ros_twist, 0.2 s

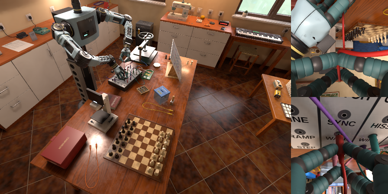R 465 -17 850, 65 8 -76, -8 100 3, 3, tips 17 -8 129, 19 11 131, -19 6 130, -19 -4 129. L 438 25 995, 29 -82 -50, 94 33 0, 0, tips 19 4 110, 19 -7 110, -19 -6 129, -19 7 129. Base. Camera 1070 -934 1734, -27 64 -72, 90 43 5

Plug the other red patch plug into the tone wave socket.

right_twist: {linear: {x: 0.000, y: 0.000, z: 0.000}, angular: {x: 0.00, y: 0.00, z: 0.00}}
right_gripper: {position: 0.000}
right_thumb: {thumb_x: 0.000, thumb_y: 0.000, thumb_z: 0.000}
right_index: {index_x: 0.000, index_y: 0.000, index_z: 0.000}
right_middle: {middle_x: 0.000, middle_y: 0.000, middle_z: 0.000}
right_ring: {ring_x: 0.000, ring_y: 0.000, ring_z: 0.000}
left_twist: {linear: {x: 0.005, y: 0.003, z: -0.001}, angular: {x: 0.00, y: 0.00, z: 0.00}}
left_gripper: {position: 0.000}
left_thumb: {thumb_x: 0.000, thumb_y: 0.000, thumb_z: 0.000}
left_index: {index_x: 0.000, index_y: 0.000, index_z: 0.000}
left_middle: {middle_x: 0.000, middle_y: 0.000, middle_z: 0.000}
left_ring: {ring_x: 0.000, ring_y: 0.000, ring_z: 0.000}
cmd_vel: {linear: {x: 0.000, y: 0.000}, angular: {z: 0.00}}
